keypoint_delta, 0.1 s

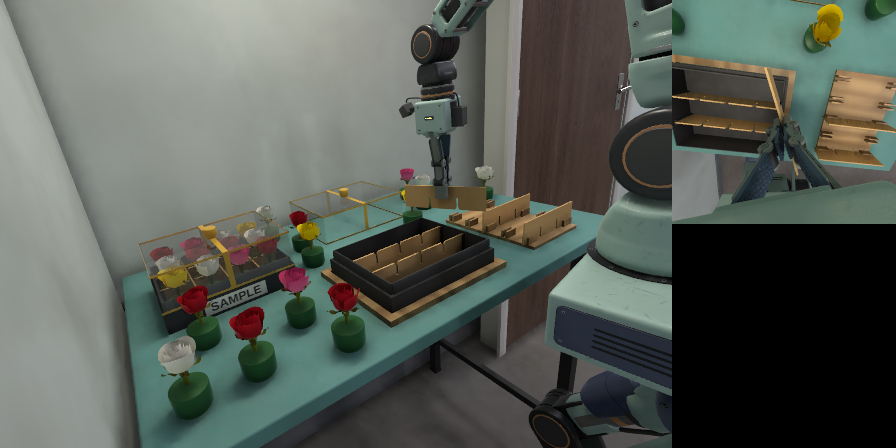R 197 234 750, 2 100 -2, 59 1 81, 2. Base. Camera 371, -4 35 93, 99 12 0

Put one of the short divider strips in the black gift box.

R485498478499500504498500493
